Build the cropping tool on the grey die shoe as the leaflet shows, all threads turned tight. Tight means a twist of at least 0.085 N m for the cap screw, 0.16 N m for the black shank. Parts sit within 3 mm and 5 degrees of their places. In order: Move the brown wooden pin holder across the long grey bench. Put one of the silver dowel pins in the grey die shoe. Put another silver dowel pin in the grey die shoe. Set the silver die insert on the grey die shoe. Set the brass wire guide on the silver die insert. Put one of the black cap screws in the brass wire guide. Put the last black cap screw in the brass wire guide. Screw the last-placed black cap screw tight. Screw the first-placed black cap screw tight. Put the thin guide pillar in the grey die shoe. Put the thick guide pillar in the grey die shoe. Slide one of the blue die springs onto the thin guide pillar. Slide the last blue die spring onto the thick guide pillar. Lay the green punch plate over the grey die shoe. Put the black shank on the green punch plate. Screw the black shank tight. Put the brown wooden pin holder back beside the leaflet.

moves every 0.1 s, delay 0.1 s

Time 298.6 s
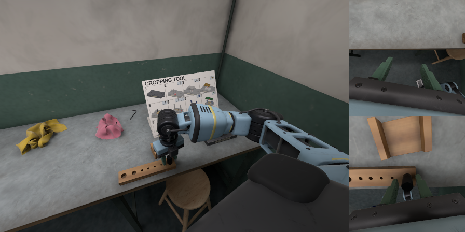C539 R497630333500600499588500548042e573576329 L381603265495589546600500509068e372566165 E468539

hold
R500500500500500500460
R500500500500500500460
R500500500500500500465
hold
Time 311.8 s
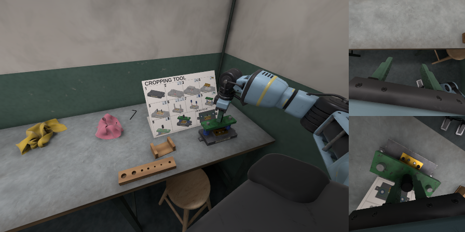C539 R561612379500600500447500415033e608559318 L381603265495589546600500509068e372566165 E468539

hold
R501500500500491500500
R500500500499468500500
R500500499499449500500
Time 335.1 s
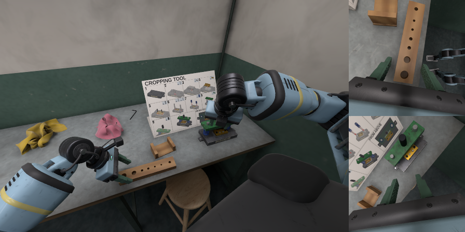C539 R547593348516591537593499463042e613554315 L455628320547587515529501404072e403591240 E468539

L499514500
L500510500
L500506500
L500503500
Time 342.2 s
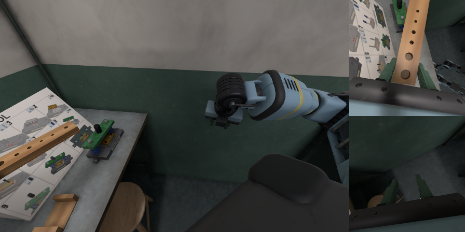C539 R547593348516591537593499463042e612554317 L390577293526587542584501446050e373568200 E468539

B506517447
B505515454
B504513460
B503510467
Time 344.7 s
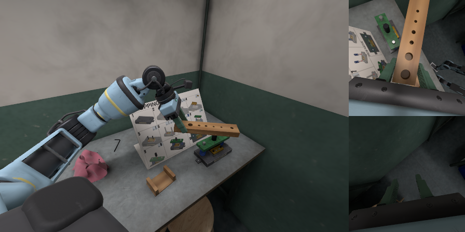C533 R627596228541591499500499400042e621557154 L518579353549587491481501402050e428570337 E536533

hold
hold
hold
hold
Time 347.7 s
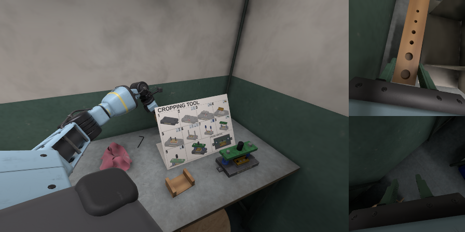C532 R626596210540591494487499401042e610557138 L484609420547586518535500406050e422571342 E544532

L499539499500500499500
L499537499
L500532499
L500523500
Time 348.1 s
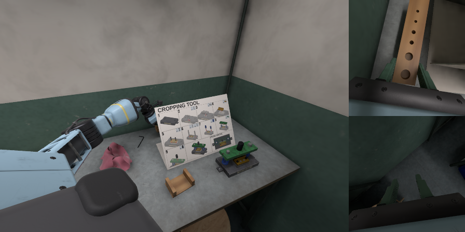C532 R626596210540591494487499401042e610557138 L483629419548586518535500406050e424579340 E544532

L500513500
hold
L500499500
hold
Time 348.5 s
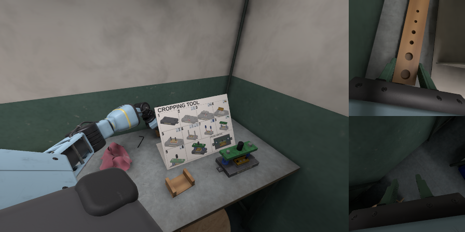C532 R626596210540591494487499401042e610557138 L483634420548586518535500406050e425580340 E544532

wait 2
L500500500
L500503500
L500505500
L500505500
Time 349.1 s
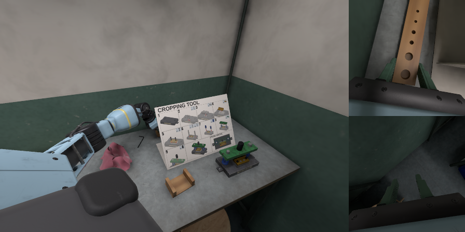C532 R626596210540591494487499401042e610557138 L483635420547586518535500406050e426580340 E544532

L500505500
L500505499
L500506499
L500499500
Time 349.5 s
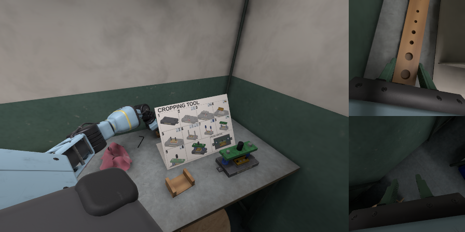C532 R626596210540591494487499401042e610557138 L483637420548586518535501406050e426581340 E544532

hold
L500500500
hold
hold
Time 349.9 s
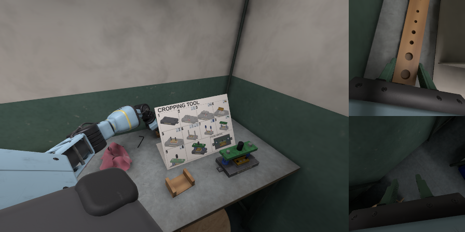C532 R626596210540591494487499401042e610557138 L484637420548586518535500406050e426581340 E544532

hold
L500501499
L500502499500500500518
hold
hold
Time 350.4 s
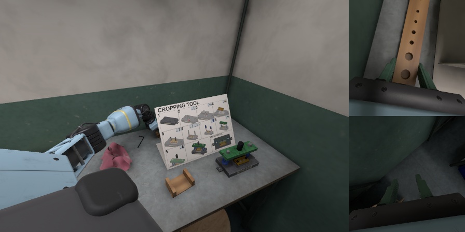C532 R626596210540591494487499401042e610557138 L483637420548586518535501406058e426581340 E544532

hold
L500498500
L500488500
L499475500
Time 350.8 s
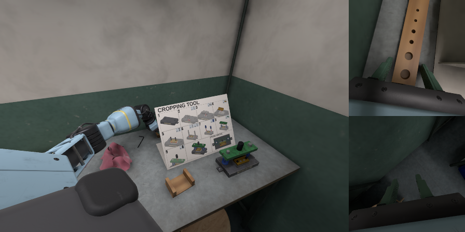C532 R626596210540591494487499401042e610557138 L484637419548586518535500406068e425581340 E544532

L497462499
L493455497500499500500
L482453491500498501500
L472454485499497501500
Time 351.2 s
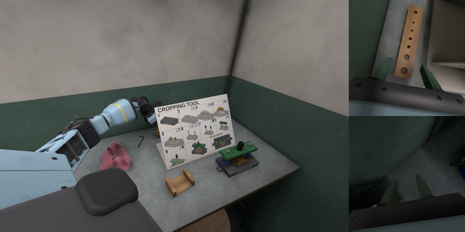C532 R626596210540591494487499401042e610557138 L482622419548586519536501407068e420575340 E544532

L464458479499496500500
L461461473499495500500
L463466467499494500500
L467471464499493500500
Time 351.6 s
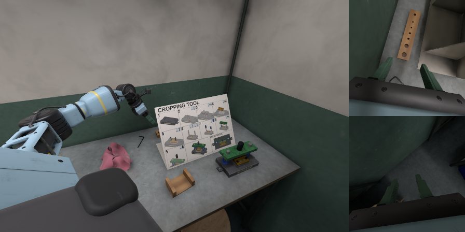C532 R626596210540591494487499401042e610557138 L468603410546586522541501409068e401561334 E544532

L475479468499493500500
L483485477499494500500e484458477
L491494488e492484488
L496498497
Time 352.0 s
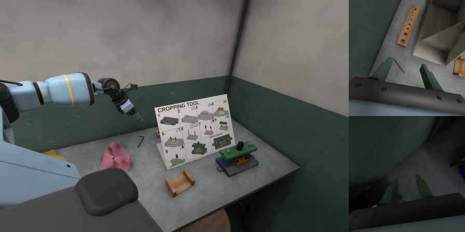C532 R626596210540591494487499401042e610557138 L456593397543586526551501414068e387535322 E544532

hold
hold
hold
hold
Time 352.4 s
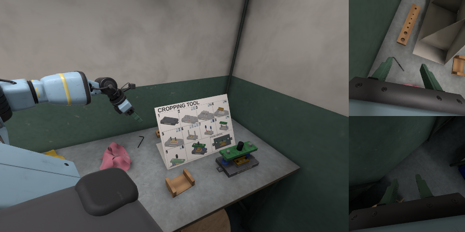C532 R626596210540591494487499401042e610557138 L456593397543586526551500414068e387535321 E544532

hold
hold
hold
hold
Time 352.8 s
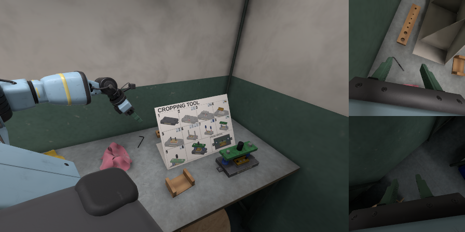C532 R626596210540591494487499401042e610557138 L456593397543587526551500414068e387535322 E544532

hold
hold
hold
hold
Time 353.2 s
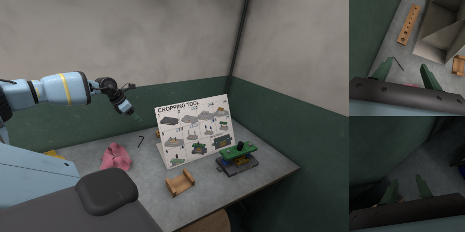C532 R626596210540591494487499401042e610557138 L456593397543587526551500414068e387535322 E544532

done
